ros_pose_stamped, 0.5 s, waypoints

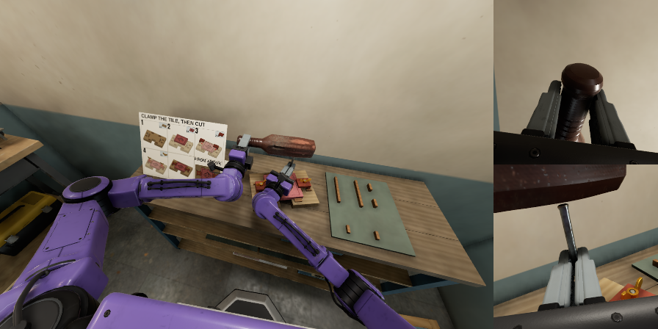R 603 -103 148, 89 -46 5, -46 -89 1, 7. L 603 80 256, 99 -14 4, -4 0 100, 35. Base. Camera 129 14 649, 67 9 -73, 14 -99 0
right_pose: {position: {x: 0.6033, y: -0.1028, z: 0.1479}, orientation: {x: 0.672, y: -0.160, z: 0.702, w: 0.173}}
right_gripper: {position: 0.0073}
left_pose: {position: {x: 0.6029, y: 0.0804, z: 0.2558}, orientation: {x: 0.524, y: 0.455, z: 0.475, w: 0.541}}
left_gripper: {position: 0.0346}
base: {forward: 0.0000, left: 0.0000, turn_left: 0.000}

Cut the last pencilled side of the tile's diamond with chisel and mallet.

right_pose: {position: {x: 0.6030, y: -0.1036, z: 0.1476}, orientation: {x: 0.674, y: -0.162, z: 0.700, w: 0.170}}
right_gripper: {position: 0.0003}
left_pose: {position: {x: 0.6013, y: 0.0778, z: 0.2551}, orientation: {x: 0.535, y: 0.448, z: 0.480, w: 0.532}}
left_gripper: {position: 0.0000}
base: {forward: -0.0001, left: 0.0000, turn_left: 0.000}
